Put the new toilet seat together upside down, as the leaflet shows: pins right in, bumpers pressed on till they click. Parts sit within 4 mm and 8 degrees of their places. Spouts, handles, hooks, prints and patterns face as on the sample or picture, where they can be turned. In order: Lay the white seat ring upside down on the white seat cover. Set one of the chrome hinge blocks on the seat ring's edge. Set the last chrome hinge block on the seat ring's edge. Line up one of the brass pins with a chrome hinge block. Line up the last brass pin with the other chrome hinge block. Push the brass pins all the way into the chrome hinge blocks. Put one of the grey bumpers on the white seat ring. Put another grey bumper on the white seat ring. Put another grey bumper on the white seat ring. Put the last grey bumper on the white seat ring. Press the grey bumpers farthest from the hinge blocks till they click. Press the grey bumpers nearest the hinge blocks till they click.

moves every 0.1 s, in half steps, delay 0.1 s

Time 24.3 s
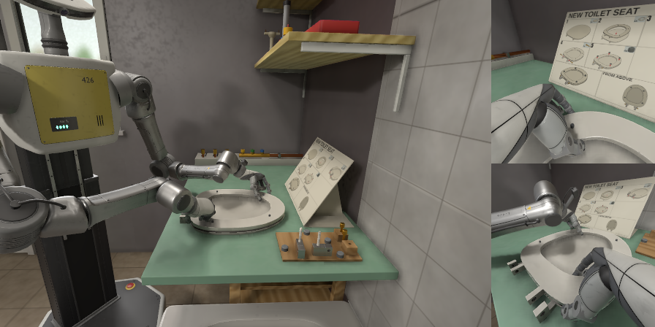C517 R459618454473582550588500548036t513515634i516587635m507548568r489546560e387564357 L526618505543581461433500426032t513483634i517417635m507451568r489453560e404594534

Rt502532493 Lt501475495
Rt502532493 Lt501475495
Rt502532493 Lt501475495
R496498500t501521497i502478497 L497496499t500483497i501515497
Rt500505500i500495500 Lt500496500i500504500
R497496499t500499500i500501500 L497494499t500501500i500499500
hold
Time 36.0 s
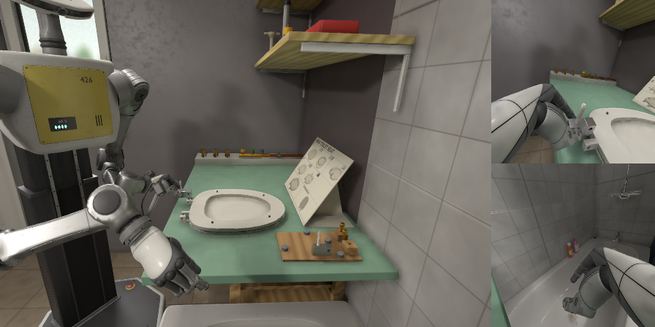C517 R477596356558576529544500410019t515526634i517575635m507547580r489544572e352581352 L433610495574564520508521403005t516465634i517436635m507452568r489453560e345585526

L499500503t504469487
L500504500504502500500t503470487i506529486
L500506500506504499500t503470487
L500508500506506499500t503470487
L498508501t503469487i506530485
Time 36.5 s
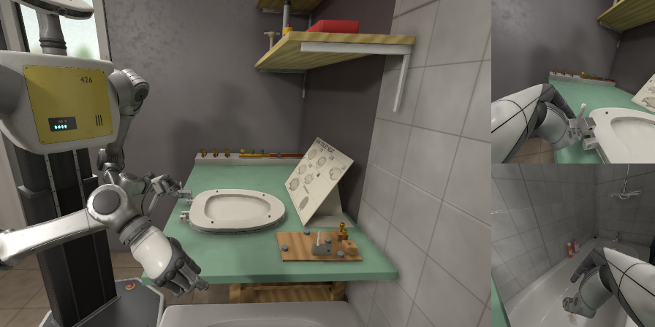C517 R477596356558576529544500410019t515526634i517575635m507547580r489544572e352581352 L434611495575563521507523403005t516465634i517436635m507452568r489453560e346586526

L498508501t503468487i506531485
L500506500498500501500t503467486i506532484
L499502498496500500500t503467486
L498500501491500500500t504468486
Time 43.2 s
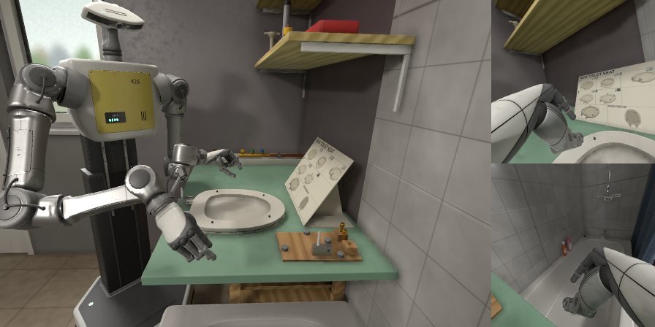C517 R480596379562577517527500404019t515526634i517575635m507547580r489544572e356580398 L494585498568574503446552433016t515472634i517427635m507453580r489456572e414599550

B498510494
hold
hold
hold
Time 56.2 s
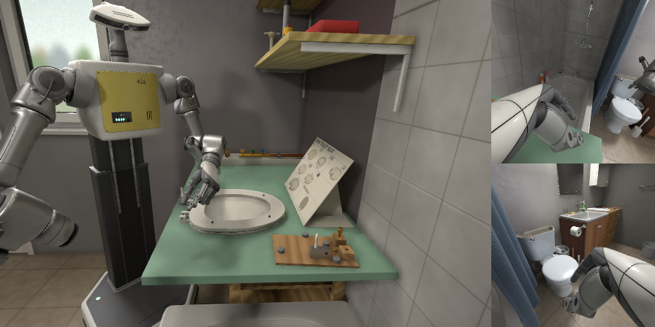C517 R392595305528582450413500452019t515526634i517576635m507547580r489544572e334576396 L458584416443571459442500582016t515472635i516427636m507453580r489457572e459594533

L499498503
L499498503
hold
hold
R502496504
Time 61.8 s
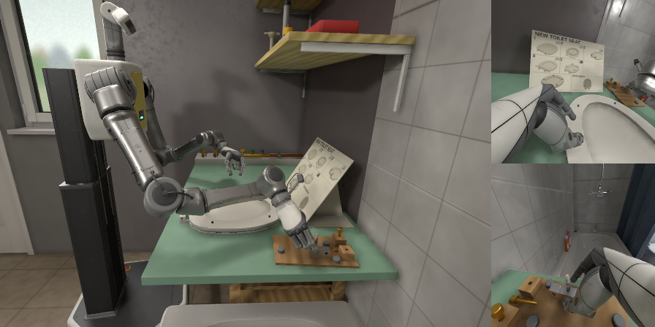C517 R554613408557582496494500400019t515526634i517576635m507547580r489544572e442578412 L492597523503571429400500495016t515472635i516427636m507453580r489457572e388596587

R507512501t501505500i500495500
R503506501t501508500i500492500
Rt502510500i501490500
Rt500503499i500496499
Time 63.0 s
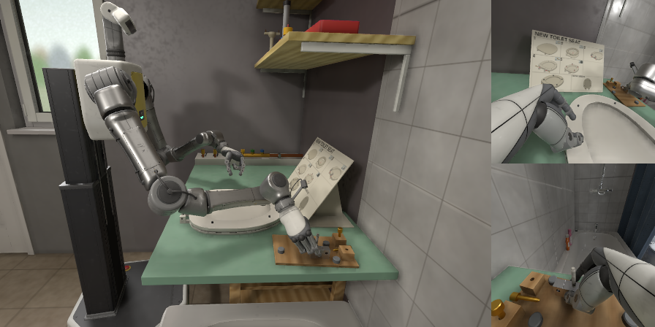C517 R556617408557582496494500400004t516536633i517566635m507547575r489544566e444577414 L492597523503571429400500495016t515472635i516427636m507453580r489457572e388596587

Rt505538481m500500497r500501497
R498494501t505538481m500500497r500501497
R498488501t505538481m500500497
R493476504t505538481i508462479m500501497r500501498
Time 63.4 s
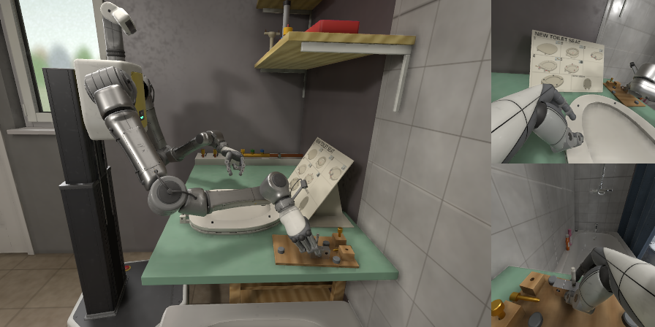C517 R556617408557582496494500400004t516536633i517566635m507548571r489545562e444577414 L492597523503571429400500495016t515472635i516427636m507453580r489457572e388596587

R482466509t505538481
R462458518497500499500t505538481r500502499
R441456526t504538481e467512484
R420462537495498498500t504538481e453520484
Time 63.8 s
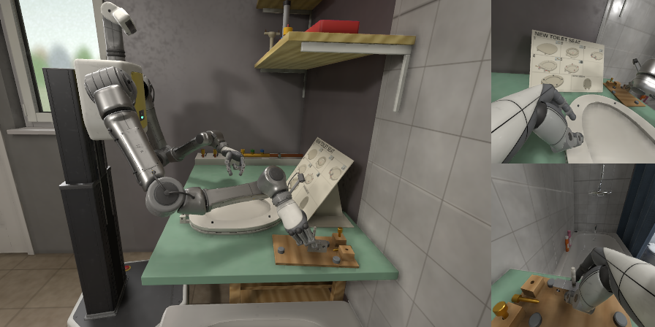C517 R553611409557582496494499400005t516536633i517566635m507549568r489546560e441578413 L492597523503571429400500495016t515472635i516427636m507453580r489457572e388596587

R403470544495498498500t504538481e443526489
R394480548493498499500t504538481e437528497
R393484549t504538481e437526501
R394490551494498501500t504538481e439526505
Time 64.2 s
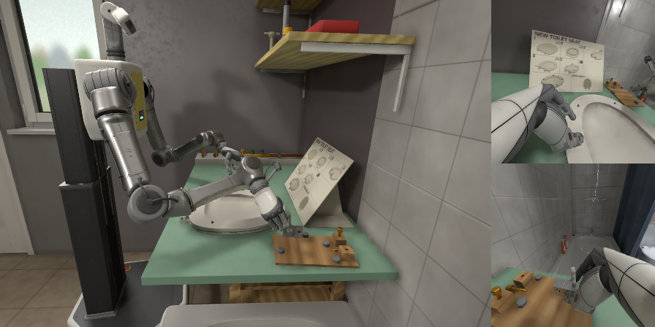C517 R534604418558581493495495400005t516536633i517566635m507549568r489547560e429583410 L492597523503571429400500495016t515472635i516427636m507453580r489457572e388595587

R394494551493498499500t504538481
R392494552493498499500t504538481e424538535
R391496550493500499500t504538481e408546566
R391498550491500500500t504538481e397546583
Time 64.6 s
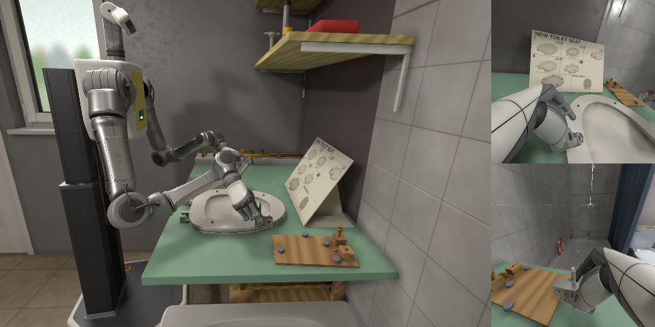C517 R512603428559581491497491400005t516536633i517566635m507549568r489547560e414590413 L492597523503571429400500495016t515472635i516427636m507453580r489457572e388595587

R392498552491498500500t504538481e387538591
R394500551493498499500t504538481e388526583
R393500549493500499500t504538481e393512563
R391502550493500499500t504538481e402500538
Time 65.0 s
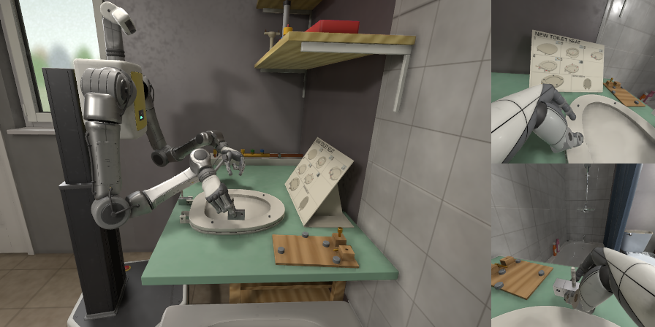C517 R490602438559580487498486401005t516536633i517566635m507549568r489547560e391597430 L492597523503571429400500495016t515472635i516427636m507453580r489457572e388595587

R393504549493498499500t504538481e411492519
R393508549493498499500t504538481e413488514
R393510549493498499500t504538481e416484512
R394510548494498501500t504538481e418480511
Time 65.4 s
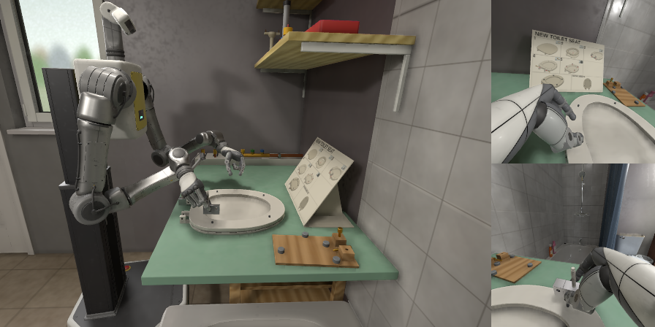C517 R468603448559579483498480402005t516536633i517566635m507549568r489547560e371596435 L492597523503571429400500495016t515472635i516427636m507453580r489457572e388595587

R398512547494498501500t504538481
R406518545496498500500t504538481e408468528
R417520539496498500500t504538481e415466531
R437520531t504538481
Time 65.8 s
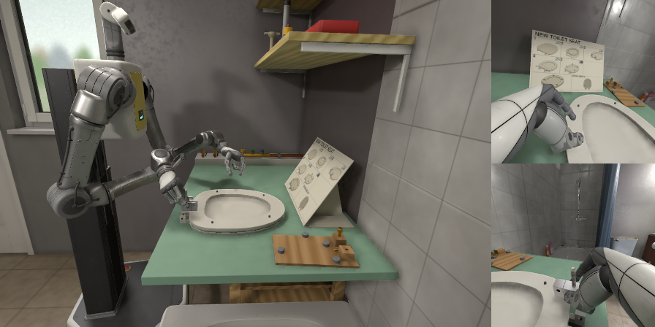C517 R447606458559578480500476403005t516536633i517566635m507549568r489547560e353591438 L492597523503571429400500495016t515472635i516427636m507453580r489457572e388595587

R457520520t504538481
R474516511500500500500t504538481
R485510506t504538481
R494504501t504538481
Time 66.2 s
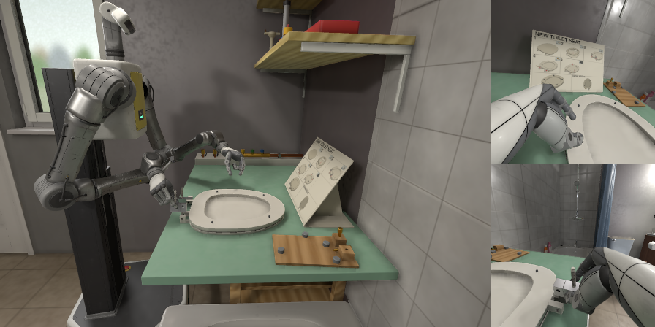C517 R437610463560578479500474403005t516536633i517566635m507549568r489547560e344587441 L492597523503571429400500495016t515472635i516427636m507453580r489457572e388595587

Rt504538481
Rt504538481
Rt504538481
Rt504538481
Rt504538481
R499500498t504538481
Rt504538481
Rt503538481
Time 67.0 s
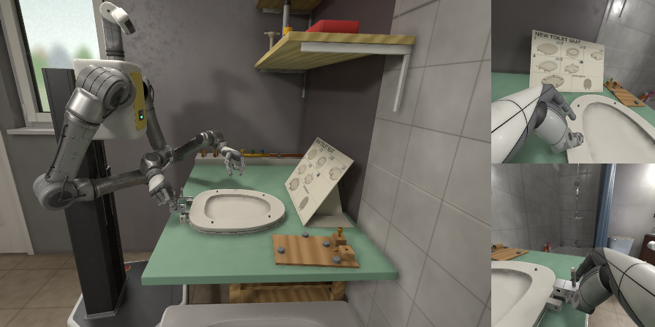C517 R436610463559578479500474403005t516536633i517566635m507549568r489547560e344587441 L492597523503571429400500495016t515472635i516427636m507453580r489457572e388595587

Rt503538481
Rt503538481
Rt503538481
R500500500t503538481
R500502500497498499500t503538481
R500504500t503538481i508462479
R499506498497498499500t503538481
R497508499t503538481
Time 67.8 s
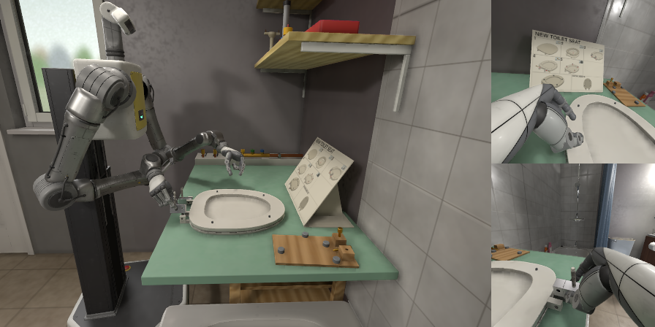C517 R436611463560577479501473404005t516536633i517566635m507549568r489547560e344587440 L492597523503571429400500495016t515472635i516427636m507453580r489457572e388595587

R498508501500498500500t503538481
R499504503503498501500t503538481
R499502503t503538481
R498502501507500501500t503538481
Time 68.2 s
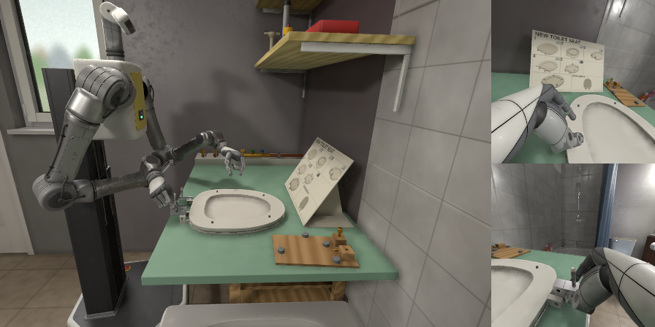C517 R437613463560577480502473404005t516536633i517566635m507549568r489547560e344587440 L492597523503571429400500495016t515472635i516427636m507453580r489457572e388595587

R498502496514500502500t503538481
R499502494521500501500t503537481
R498504492522500500500t503538481
R498508492521500501500t503538481
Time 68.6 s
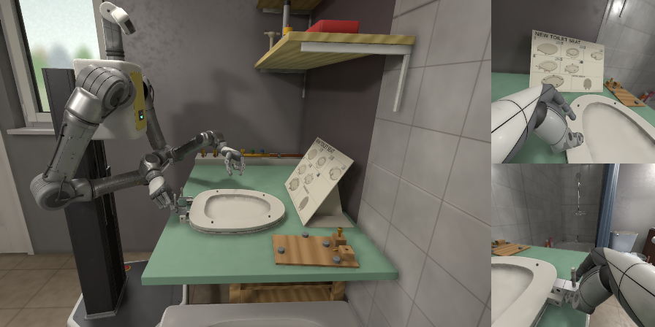C517 R437613463559579487502482402005t516536633i517566635m507549568r489547560e342586439 L492597523503571429400500495016t515472635i516427636m507453580r489457572e388595587

R498512492518500500500t503537481
R499516494513500500500t503538481e498496483
R497520495507500501500t503538481e502498486
R496520497503500501500t503537481e503500492
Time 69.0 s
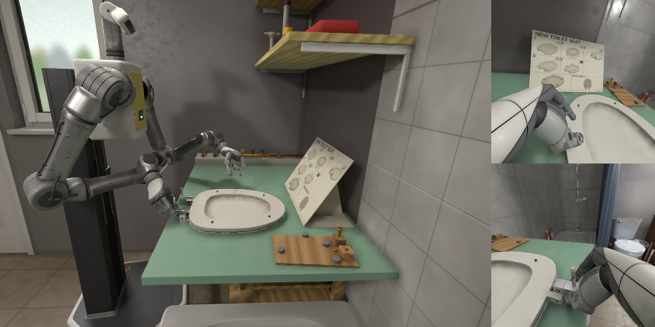C517 R437616462560580497502495400005t516536633i517566635m507549568r489547560e340584435 L492597523503571429400500495016t515472635i516427636m507453580r489457572e388595587

R497516499t503537481
Rt503538481
R497502499t503537481
Rt503537482
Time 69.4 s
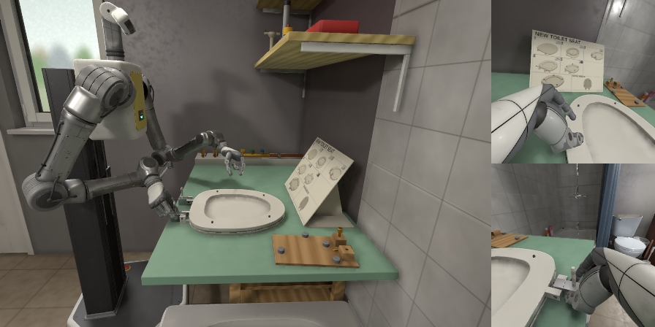C517 R437619462559580498502496400005t516536633i517566635m507549568r489547560e341584434 L492597523503571429400500495016t515472635i516427636m507453580r489457572e388595587

Rt503537482
Rt503537482
Rt501520493i504479492
R500502500t500500499i500499500
Rt500499500i499500500
Ri499500500
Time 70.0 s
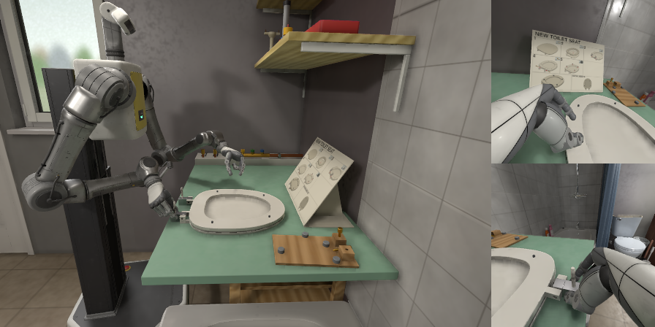C517 R437620462559581498502496400006t516536633i518567635m507549568r489547560e341584434 L492597523503571429400500495016t515472635i516427636m507453580r489457572e388595587

R497500499t500499500i500500499
Ri500501500
Rt499496500i500504500m500500501
Rt499492500i500508500m500500502r500498505
Rt499493501m500499507
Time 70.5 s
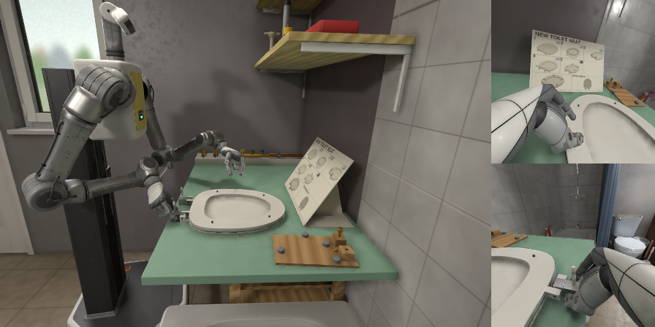C517 R436620462559581498502496400010t516533633i517569635m507549568r489547560e340584434 L492597523503571429400500495016t515472635i516427636m507453580r489457572e388595587

Rt499496501i499503500m500500506r500499506
Rt500499501m500500507r500499506
R497496499i500499500m500500502r500499505
R493492499t500501500m500500502r500498504
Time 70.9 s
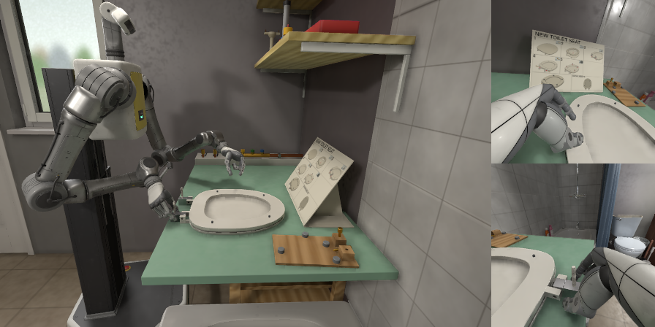C517 R436620462559581498502496400020t515526634i516576635m507548575r489545567e340584434 L492597523503571429400500495016t515472635i516427636m507453580r489457572e388595587

R484484499i500499500m500500502r500499502
R473472496
R468460487500496500500m500500502
R471454475500488500500m500500502
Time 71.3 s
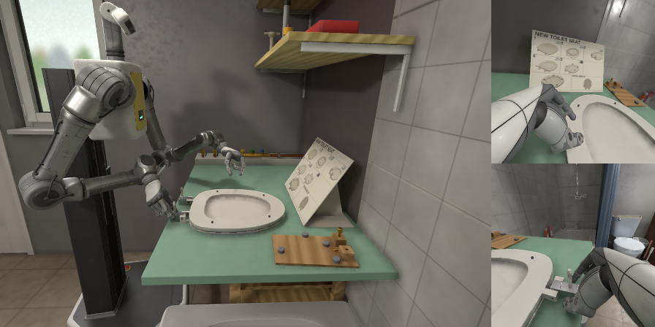C517 R434616462559581498502496400019t515527634i516575635m507548578r489543571e338582434 L492597523503571429400500495016t515472635i516427636m507453580r489457572e388595587

R483454459500480500500t499496500i500504500e482464419
R499456442499472498500t499493500i500507500e497456386
R508460433499468498500t498490500i500510500e505446371
R511464435500468500500t498490500i500510500m500499501e510438373
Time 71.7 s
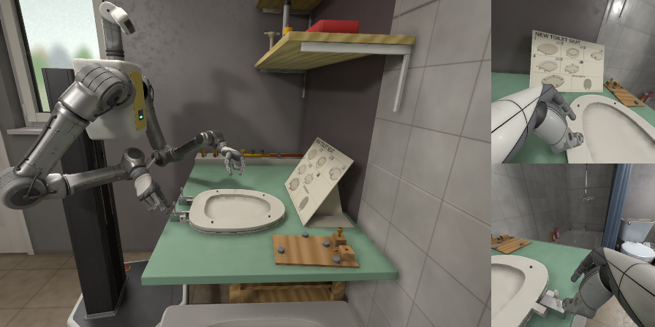C517 R430607454559581506516496401024t514523634i516579635m507548580r489543571e334575418 L492597523503571429400500495016t515472635i516427636m507453580r489457572e388595587

R512472449500474500500
R507480467500482500500
R504488482499490498500
hold
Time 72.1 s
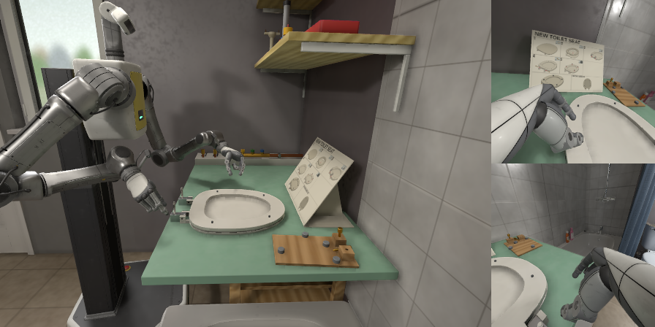C517 R432601444556581518534497406038t513514634i516588635m507547581r489543571e336563397 L492597523503571429400500495016t515472635i516427636m507453580r489457572e388595587

hold
hold
hold
hold
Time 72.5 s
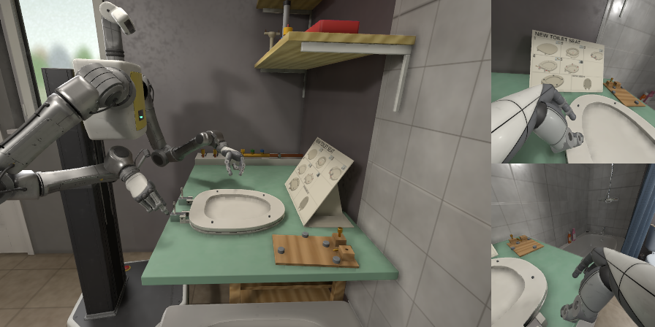C517 R433601443556581519536496407038t512513634i516589635m507547581r489543571e336561395 L492597523503571429400500495016t515472635i516427636m507453580r489457572e388595587

Rt500497500i500504501
Rt498490501i499511501
Rt497482500i500518500
Rt497481498i500518498
Rt498487498i501512498
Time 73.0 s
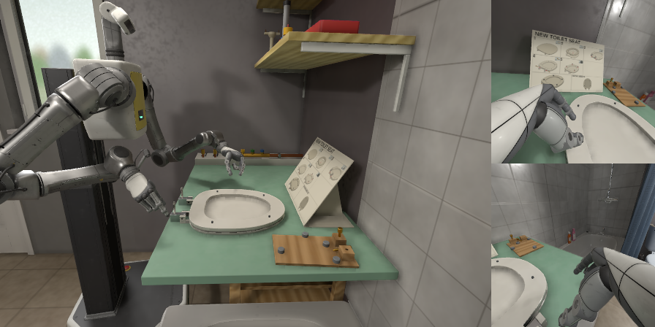C517 R433601443556581518536496407060t510499635i516604636m507547581r489543571e336562395 L492597523503571429400500495016t515472635i516427636m507453580r489457572e388595587

hold
hold
hold
R506498499t501503501i500498501
R521498496501500502500t501507500i500495501
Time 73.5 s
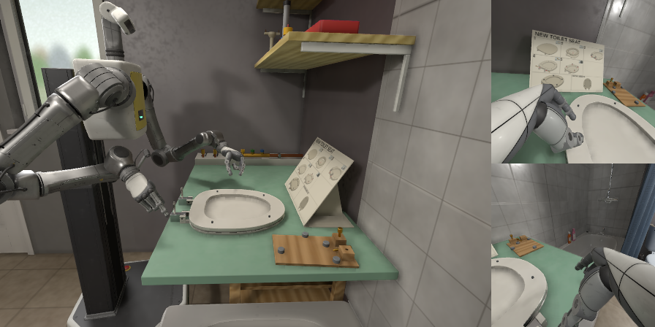C517 R433601443556581518536496407073t509490633i517612634m507547581r489543571e336562395 L492597523503571429400500495016t515472635i516427636m507453580r489457572e388595587

R544498493502502504500t502510501i500492501e540536504
R566498488500504504500t502510500i500491500e561552509
R588498483499506507500t502510500i500490500e584566515
R603498480499508507500t502510497i500490499e602570519
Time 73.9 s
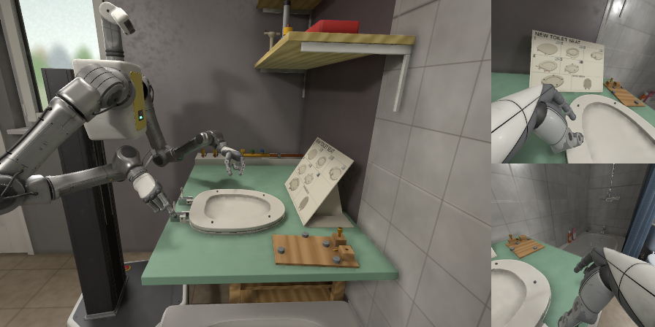C517 R441601441555582518535498406058t510500634i517603635m507547581r489543571e344568395 L492597523503571429400500495016t515472635i516427636m507453580r489457572e388596587

R609498479500510509500t502510493i499490495e615568521
R609498479499510512500t503510490i500490492e623560524
R609498479499510512500t503510491i500490490e626550525
R609498479498510510500t502510495i500490493e623538524
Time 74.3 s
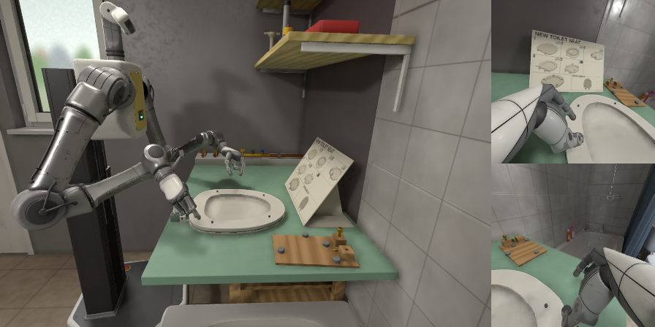C517 R464601436550585516529500404037t513514628i516589631m507547581r489543571e367582399 L492597523503571429400500495016t515472635i516427636m507453580r489457572e388595587

R609500479498510510500t502508498i501490497e623528524
R609500479498510510500i501490499e620518523
R609500479498512510500i501490500e619510524
R609500479498512510500t501503500i501494500e614500524
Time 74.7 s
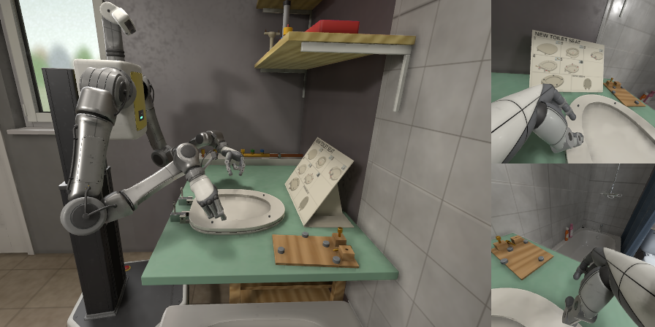C517 R487602431544589512522502403021t515524622i517576624m507547581r489543571e392588403 L492597523503571429400500495016t515472635i516427636m507453580r489457572e388596587

R609500479498510510500t501504500i501495500e611494523
R609502479497510508500e609488522
R609504479497510508500t501505500e605482524
R609504479497510508500t501505500e603474525
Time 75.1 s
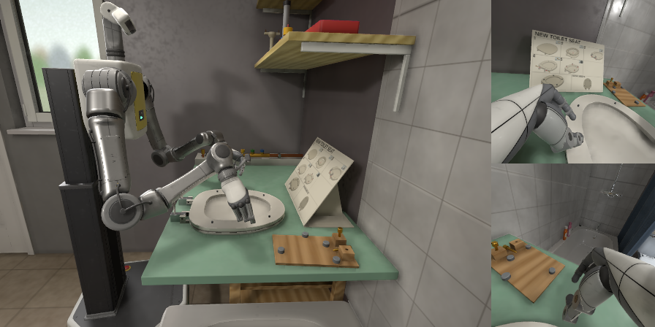C517 R510603427538592509514503401013t516528622i518569624m507547580r489543571e416587408 L492597523503571429400500495016t515472635i516427636m507453580r489457572e388596586

R607504480497510508500t500502499i500498499e602468528
R608506477496512509500t500506498i501493497m500500498r500500498e602464530
R608508477496512509500t500501500i499500500m499500500r500500501e600458536
R607510480497510506500t500501501i499502501r500500501e599452538
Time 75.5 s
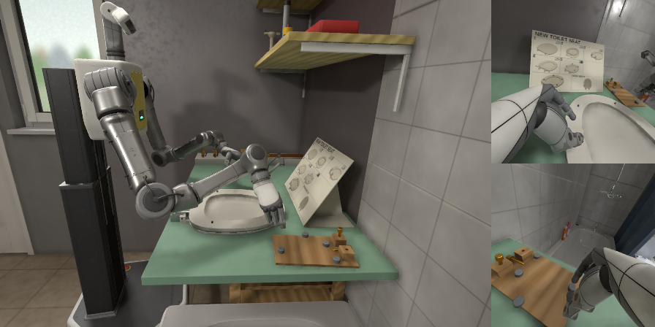C517 R534605422531595505506503400007t517533621i519566623m507547580r489543571e438581414 L492597523503571429400500495016t515472635i516427636m507453580r489457572e388595586

R605514481497510506500r500500501e595446543
R601516481497510506500e594440550
R590518482496508505500e587440554
R576522485497506504500e573442554
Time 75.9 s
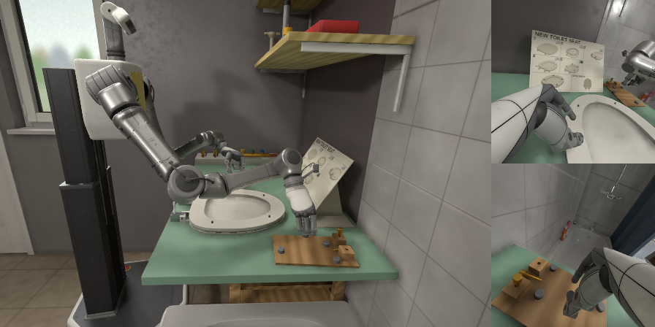C517 R556608417524597502499502400007t517534622i518567624m506547580r489543571e458569423 L492597523503571429400500495016t515472635i516427636m507453580r489457572e388595586

R555520489498504501500e559450548
R538516491497502499500e541460540
R520512494
R507508496
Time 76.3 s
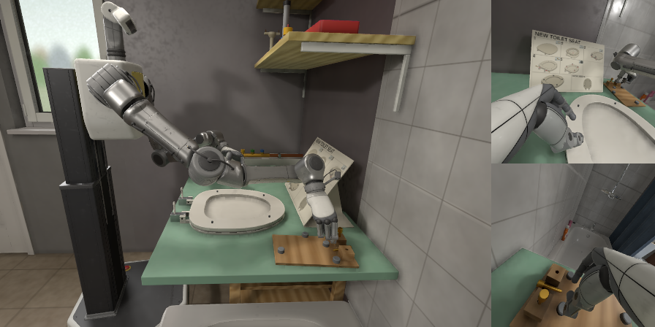C517 R570613415522598500495501400007t517534622i518567624m506547580r489543571e471559432 L492597523503571429400500495016t515472635i516427636m507453580r489457572e388595586

R502504499
hold
hold
R496496500
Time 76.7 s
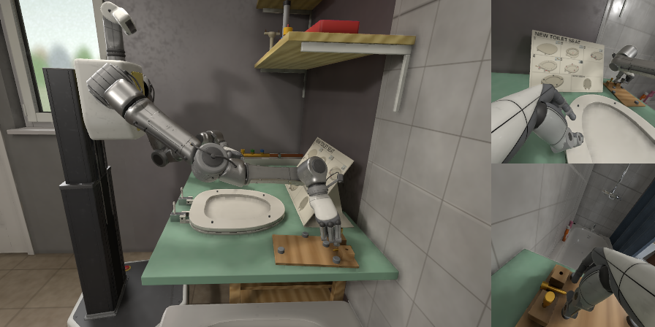C517 R571614415522598499495501400007t517534622i518567624m506547580r489543571e472557434 L492597523503571429400500495016t515472635i516427636m507453580r489457572e388595586

hold
hold
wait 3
R495496503
hold
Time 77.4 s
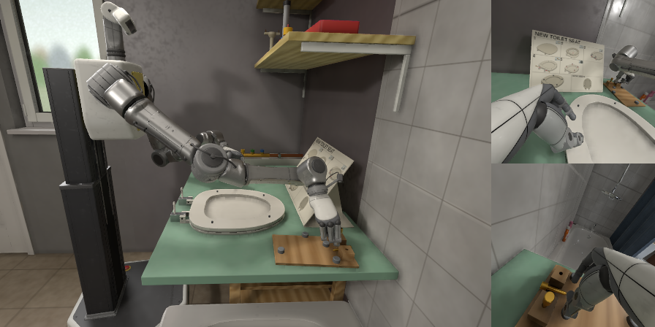C517 R571614414522597499495500400007t517534622i518567624m506547580r489543571e472558434 L492597523503571429400500495016t515472635i516427636m507453580r489457572e388595587

R496496502
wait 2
R498502501498502501500
R501508502496502500500
R504516503494502501500
